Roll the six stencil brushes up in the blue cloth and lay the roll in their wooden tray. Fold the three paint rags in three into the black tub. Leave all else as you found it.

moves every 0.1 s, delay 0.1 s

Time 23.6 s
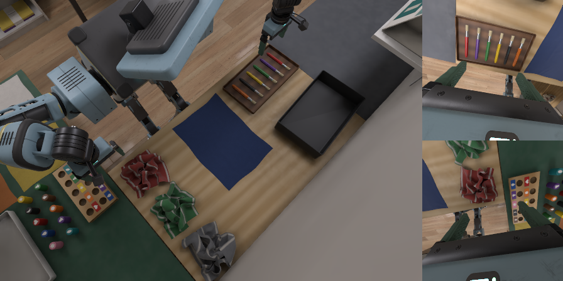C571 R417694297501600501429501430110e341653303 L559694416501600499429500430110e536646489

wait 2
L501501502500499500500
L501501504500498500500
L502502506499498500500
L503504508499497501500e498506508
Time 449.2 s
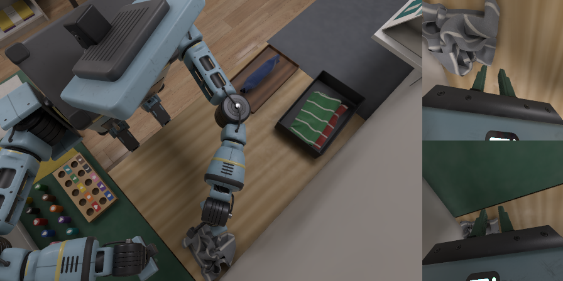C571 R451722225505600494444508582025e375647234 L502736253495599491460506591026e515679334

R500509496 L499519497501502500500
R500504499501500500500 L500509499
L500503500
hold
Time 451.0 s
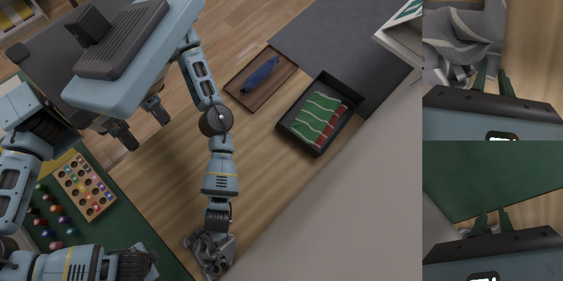C571 R451726223502600497444504583025e377650234 L502749250494600493463504593026e504684330

L500502501501500500497
hold
L500502501500500500497
hold
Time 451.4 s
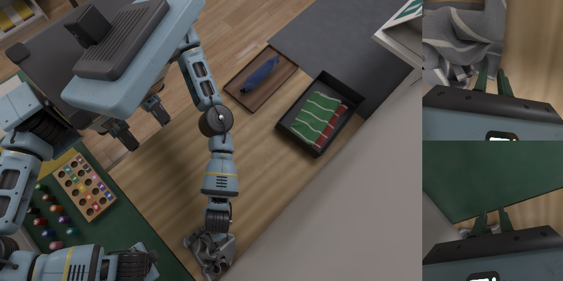C571 R451726223502600497444504583025e377650234 L502749250494600493463504593021e504684330

L500502501501500501497
hold
L500502501500500500497
hold
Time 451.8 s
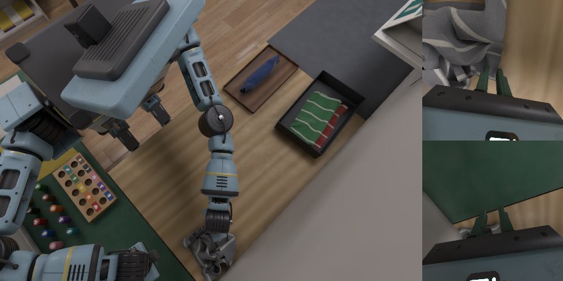C571 R451726223502600497444504583025e377650234 L502749250493600494463503593016e504684329

L501502501501500500497
hold
L500502501500500500497
hold
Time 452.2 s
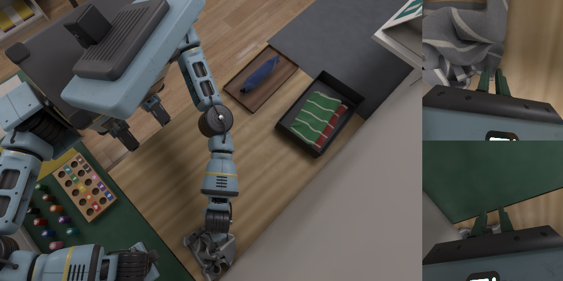C571 R451726223502600497444504583025e377650234 L502749250494600494463504593013e504684329

L500502500500499500497
hold
hold
L501503501501500501497
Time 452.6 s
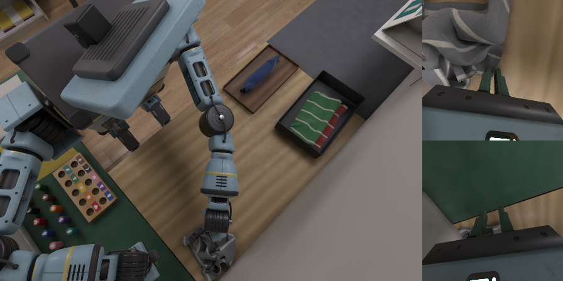C571 R451726223502600497444504583025e377650234 L502749250494600493462504593009e504684330

hold
L501503501500500500500
hold
L501503501500500500497
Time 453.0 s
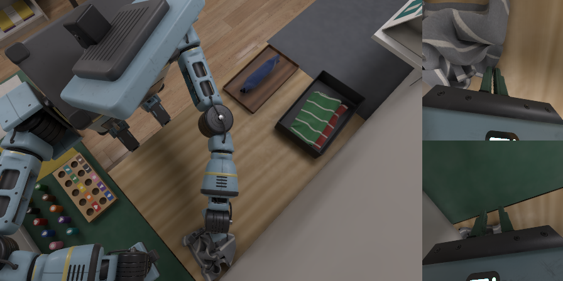C571 R450726223502600497444504583025e377650234 L502749250493600493463504593004e504684330

hold
hold
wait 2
R501501500 L501502501
R504503502e507498500 L501500502501499500500
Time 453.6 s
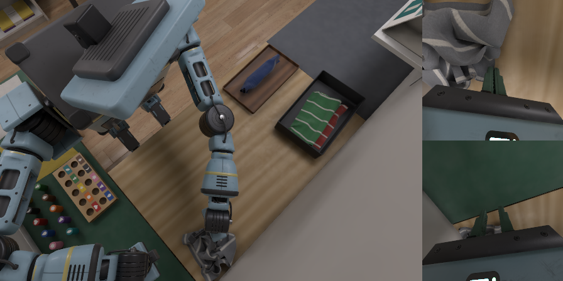C571 R451726223502600497444504583025e377650234 L502749250493600493463504593001e505684330

R507506504 L502497503e505496502
R510509506 L503494505501498500500e510495504
R513511508 L503491506500497499500e514496506
R515512510 L503492508500497499500
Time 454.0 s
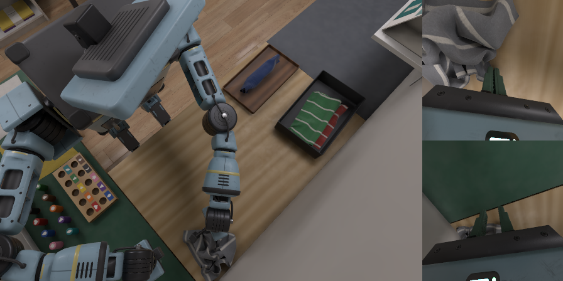C571 R454730225502600497444503583025e381649234 L503748251494600494460503592001e507683331

R516510510 L504493509500497499500
R515511510 L505495512501496499500
R516510510 L507496513502495498500
R516509510 L508497514502494498500
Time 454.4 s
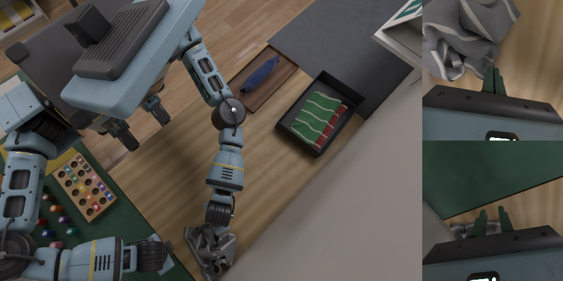C571 R461734229502600497444504583025e388652234 L505745256496600494455504589001e514683335

R516508510 L508497515501494499500
R516507510 L509497517501494499500
R515507511 L510498518501495498500
R515507510 L510499518501495498500
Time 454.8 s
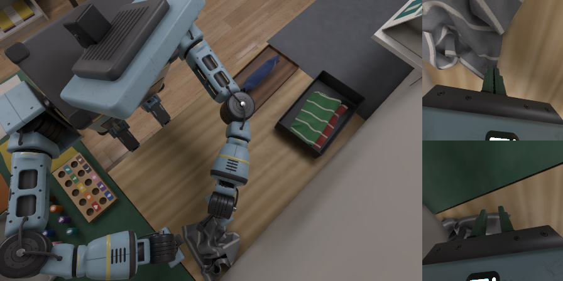C571 R468738233502600497444503583025e396654235 L509744263499600496447504585001e522683340

R514506509 L510499518501495499500
R511504507 L508500514501496499500
R507502505 L505500509501498499500
R503501502 L502500505
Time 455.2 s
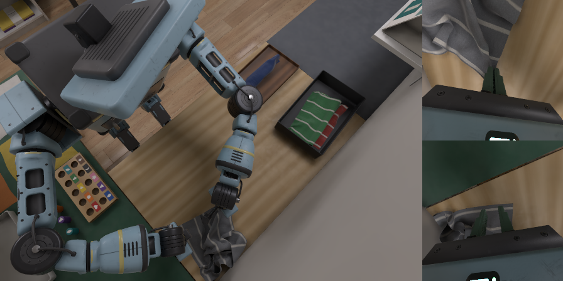C571 R473740236502600497444504583025e402656236 L512743269502600496442504581001e528683346

R501500501
hold
hold
hold
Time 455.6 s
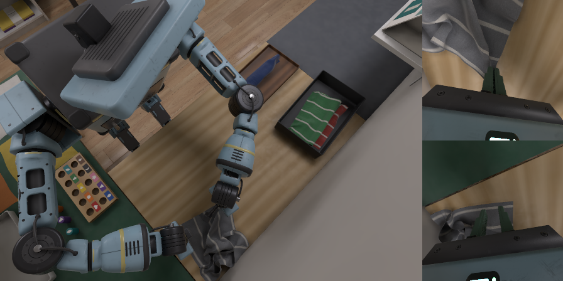C571 R474740237502600497444504583025e403656236 L513743270502600497442504581001e529683347

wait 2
R499500503
R499501507500501500500
R498502511500502500500
R498504514500502500500e502497501
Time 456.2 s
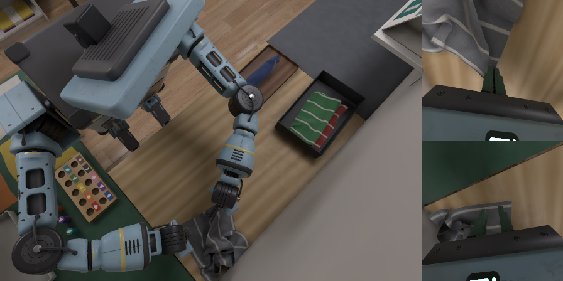C571 R474740238502600497445504583025e403656236 L513743270502600497442504581001e529683347

R498506515500502500500e503498501
R498507514500503500500e504501501
R498510513
R499510511501502499500
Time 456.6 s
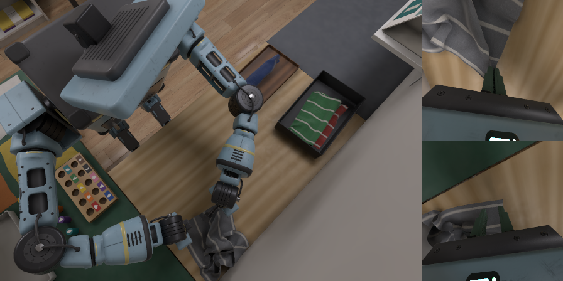C571 R473743245501600497448504585025e404655237 L513743270502600497442503581001e529683347

R498513508
R499514505500501500500
R500512503
R500508500
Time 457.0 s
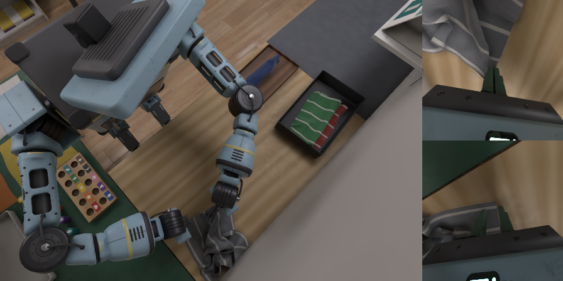C571 R472748248502600497450503587025e405658237 L513743270502600497442504581001e529683347

hold
hold
R500500500
hold
hold
R500501500
R500502500
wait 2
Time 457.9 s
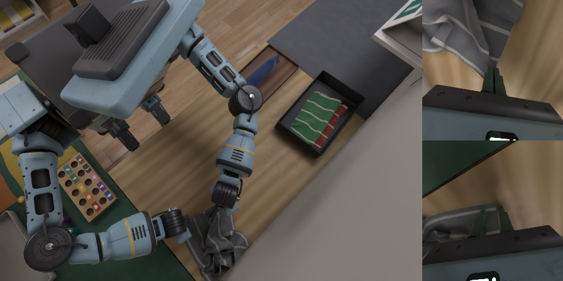C571 R472750248502600497450504587025e405659237 L513743270502600497442504581001e529683347

R500502500500500500497
hold
R500501500500500500497
R499501501500500501497
hold
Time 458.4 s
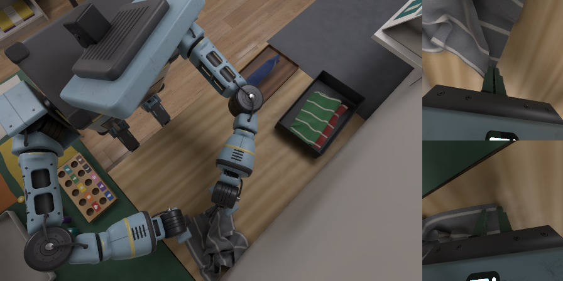C571 R472750248502600497450504587022e405659237 L513743270502600497442504581001e529683347

R500502500501500500497
hold
R499502500500500500497
hold
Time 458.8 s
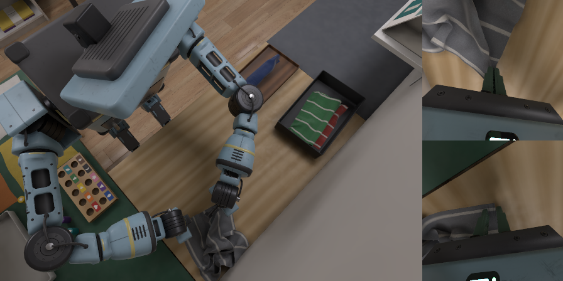C571 R472750248502600497450504587018e406659237 L513743270502600497442504581001e529683347

R500502500500500500497
hold
R499502500500500500497
hold
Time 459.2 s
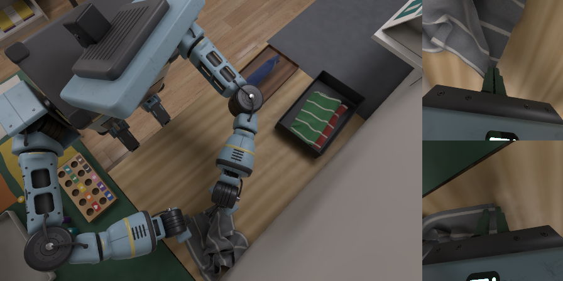C571 R472750249502600497450504587015e406659237 L513743270502600497442504581001e529683347

R500502499500500501497
hold
R500502499501500500497
hold
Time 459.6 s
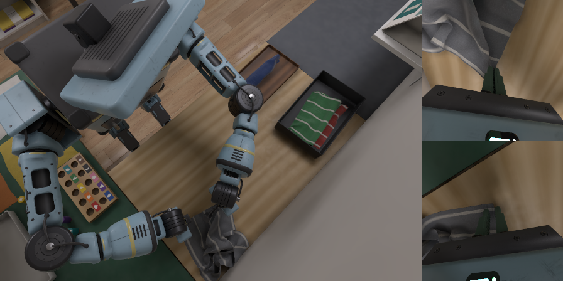C571 R472750249502600497450504587013e406659237 L513743270502600497442504581001e529683347

R499502499500500500497
hold
hold
R500502500500501500495
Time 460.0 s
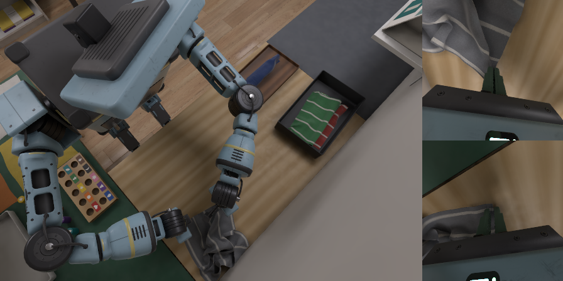C571 R472750249502600497450503586009e405659237 L513743271502600497442504581001e529683347

R500502500500501500495
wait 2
R499502499
hold
R500500499500499500500 L500498500500499500500
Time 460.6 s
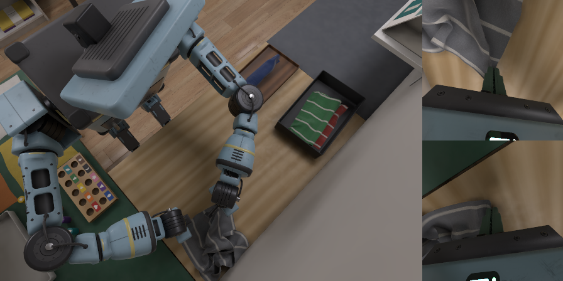C571 R472750249502600497451504587001e405659237 L513743270502600497442504581001e529683347

R500495500 L500495501
R501489500499499499500 L501492503499499499500
R502484500498498498500 L500489505499499498500e507491505
R502482500499497498500 L500487506499499498500
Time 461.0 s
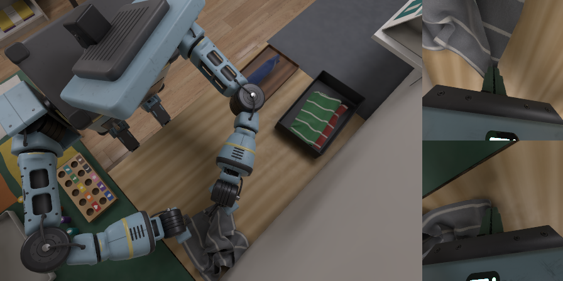C571 R472748248503600497450504586001e405658237 L513741271503600497441504581001e530682348

R502481500499498498500 L500486506499499498500
R501481500499498498500e496487500 L501487506499499498500
R501481500499498498500 L501486506499499498500
R501484500499498498500 L500488506499499498500
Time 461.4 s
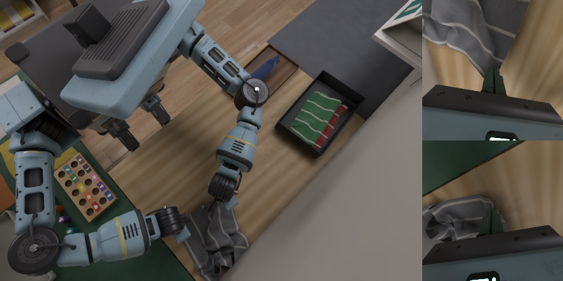C571 R473738248506600495446508584001e402653236 L513735274507600495440508579001e533679350

R501488500 L500492504
R501493499499499499500 L500495502500499499500
hold
R500500500 L500500500500500500500
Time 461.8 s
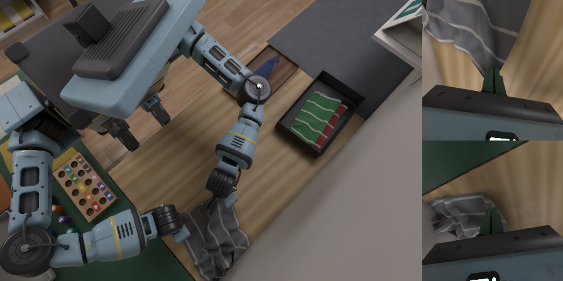C571 R473734249509599493445510583001e401650236 L513731276509599494439510579001e535677351

hold
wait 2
R501493501499499499500 L501494503499500499500
R502486502498498498500 L502487507497499497500
R503478504496498497500 L503481510496499496500
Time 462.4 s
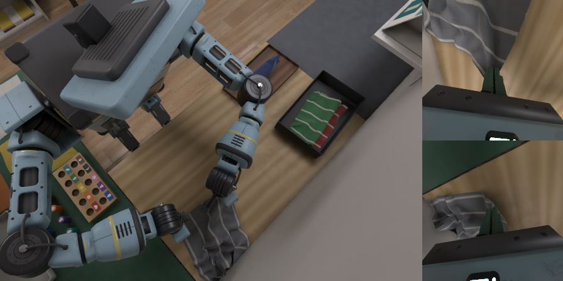C571 R474732249510599492444512582001e400649236 L513729276510599493439512578001e535677352

R504474505495498496500 L504477512495498496500
R505472505495497495500 L504475513495498496500
R506472505495497495500e497483503 L504475513496499495500
R507472505495497495500e498481504 L505475512495499495500e505491506
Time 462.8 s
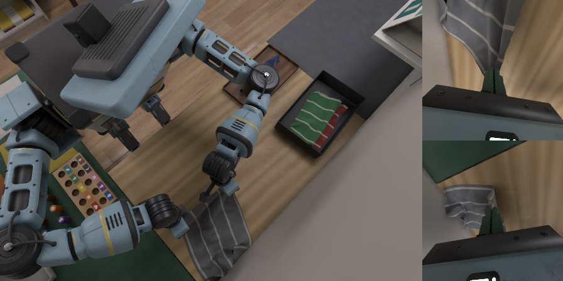C571 R475721251516598486442521579001e398644237 L515720282516598486438521576001e540672358

R507472505495497495500 L507475511495498495500e510485513
R507474505495497496500 L508476512495498495500
R508472505494497495500 L509472510495498495500
R508473506495498495500 L509474509496499495500
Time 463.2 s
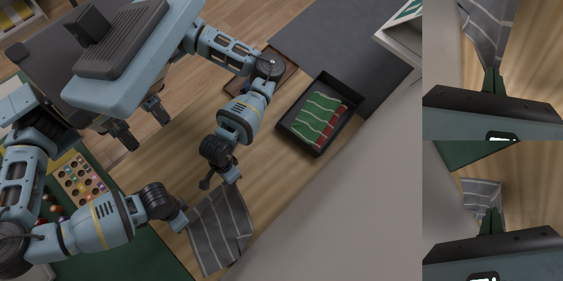C571 R479708253524595479440532574001e397636239 L518708287524595478439532572001e544666363

R509473506495499495500 L511474508495499495500
R510474506495499495500 L512475508495499495500
R511474507495499495500e503484507 L512475509496500494500
R511474507495499495500e504484508 L512475509496500494500
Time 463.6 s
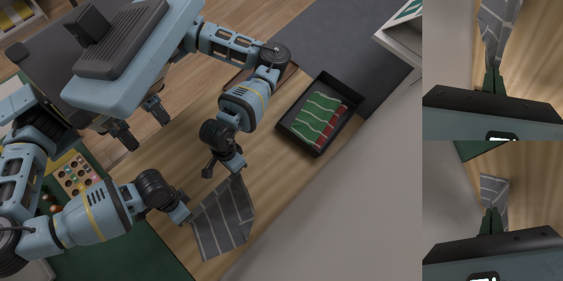C571 R482698256531591473442541570001e397631241 L522698290531591473440541569001e547661368

R512474507495499495500e505486508 L512474509496500495500
R513475507496500495500e505488507 L512475509496500495500
R514474507496500494500e506488508 L513474508495499494500
R513475507495500494500e506488508 L512475508495499494500
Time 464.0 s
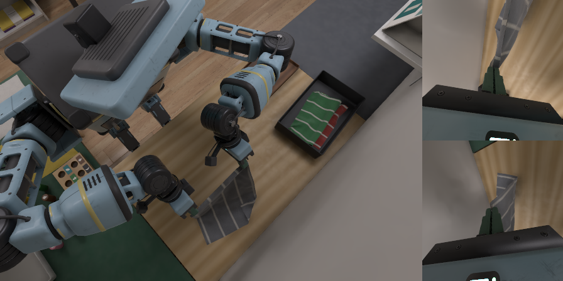C571 R488685259539586466445551566001e399624244 L528685295539586466445551566001e549655374

R513475506495499495500e505488508 L512474508495500494500
R513473506495499495500e504488508 L511473507495500494500
R511473504495500494500e503489508 L510474507496500495500
R511472502496500494500e502489508 L509472505496500495500
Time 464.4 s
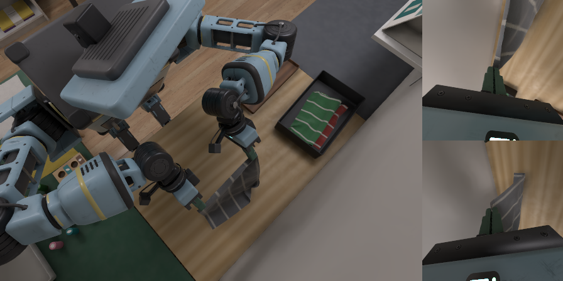C571 R494674262546579460449560561001e402619248 L532674298547579460449561561001e551650380

R511473501496500495500e501490507 L509472503496500495500
R511473499497500495500e501491507 L511473499497500495500
R512473497497500496500 L513474497498500495500
R512474495497500496500 L513474494497500495500
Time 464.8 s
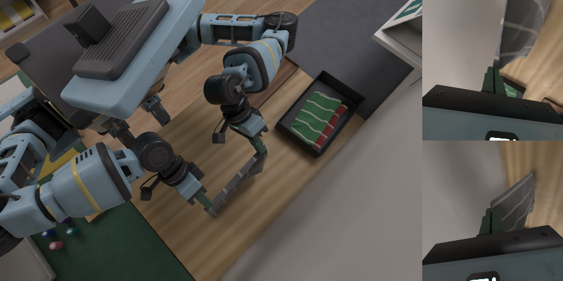C571 R499661262552573456454568558001e402615251 L537661299552573456454567558001e551645383

R513475493498501496500 L514474492497500496500
R513475490498501496500e505503499 L514475490498501496500
R513476489498501496500e506506497 L513476489498501496500
R513479486498501497500 L513478487498500497500
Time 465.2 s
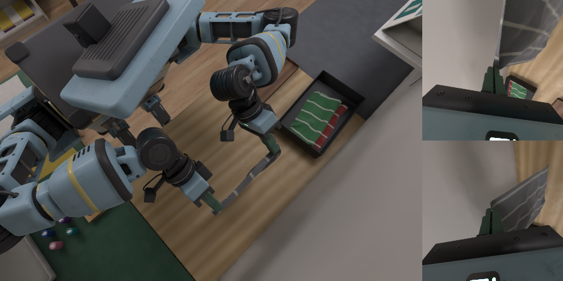C571 R504650259556568453459572556001e404613252 L543650296556568453459572556001e549641383

R514480485 L515480486
R515482485499500499500 L516481485498500499500
R516484485499500499500 L515483484
R513488487 L513488487499500499500
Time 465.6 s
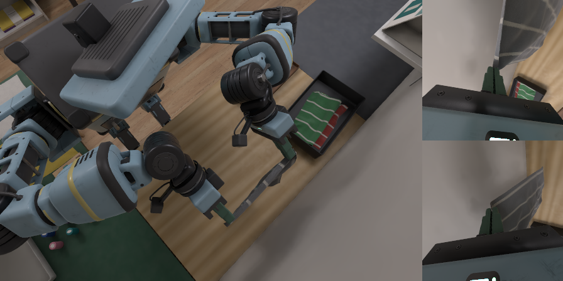C571 R511641252558566452461574555001e407614253 L549641289558566452460574554001e548637380

R509492491499500499500 L509492491
R504496496 L504496496
R501498499 L501498499499500499500
hold
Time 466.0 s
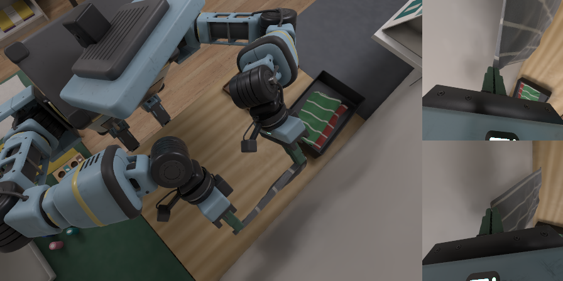C571 R514638249558565451461575554001e410614254 L553638286558566452461574554001e546636377

hold
hold
hold
hold
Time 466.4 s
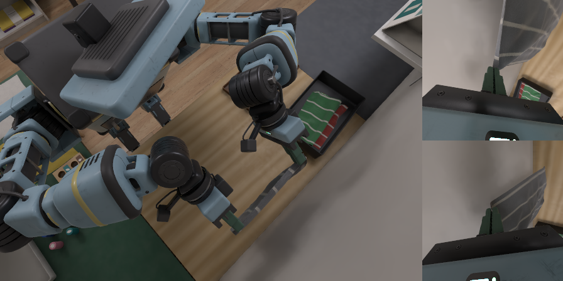C571 R514638249558565451461575554001e410614254 L553638286558565451461575553001e546636377

hold
hold
hold
B500502500
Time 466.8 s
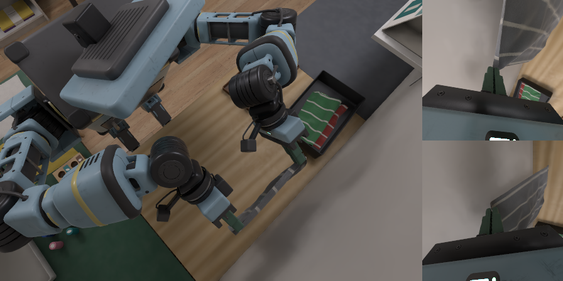C571 R514638249558565451461575554001e410614254 L553638286558565451461575553001e546636377

B500505500
B500508500
B500510500
B499513500
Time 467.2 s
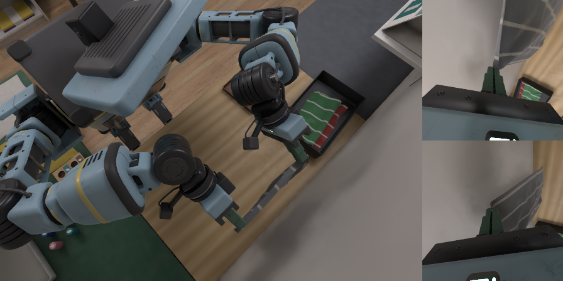C571 R515638250558565451461575554001e411614255 L554638287558565451461575553001e548636379

B499516500
B500518500
B500520501
B499523501
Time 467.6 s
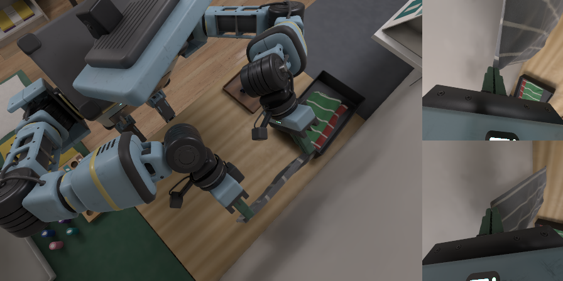C571 R520638255558565451461575554001e416614260 L558638292558565451461575553001e552636383

B499525500
B499527500
B499529500
B499531500
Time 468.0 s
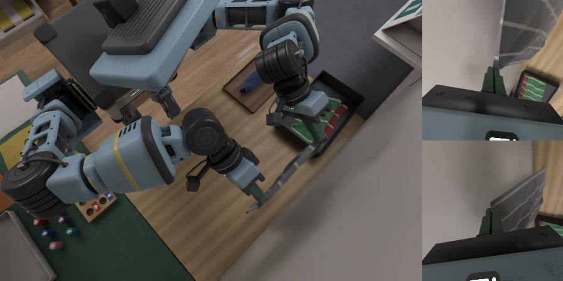C571 R529638264558565451461575554001e424614268 L567638301558565451461575553001e560636391

B500533500
B500534501
B499535501
B499536501
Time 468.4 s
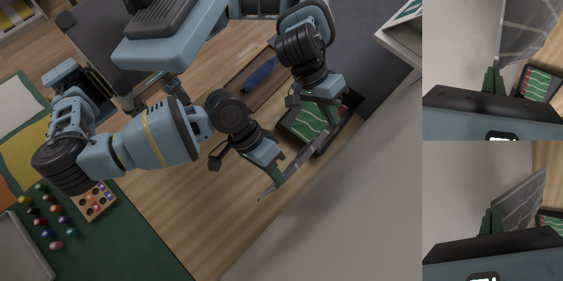C571 R540638274558565451461575554001e434614278 L578638312558565451461575553001e570636402

B499537500
B499538500
B499539500
B499539501
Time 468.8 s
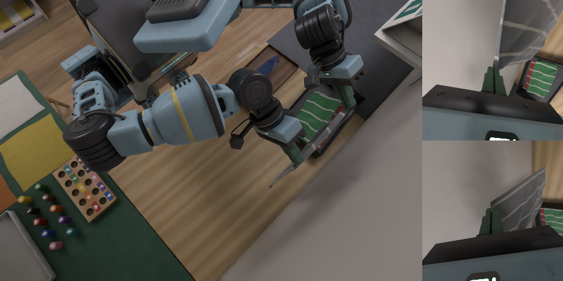C571 R552638286559565451461575554001e446614290 L590638324559565451461575553001e582636413

B499539501
B499539500
B499539500
B499539500
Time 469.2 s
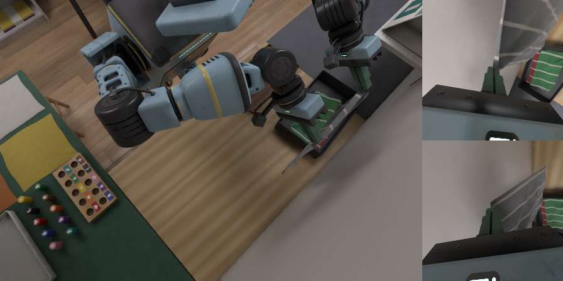C571 R564638299559565451461575553001e458614302 L602638336559565451461575553001e594636426

B499538501
B499537501
B499536500
B499535500
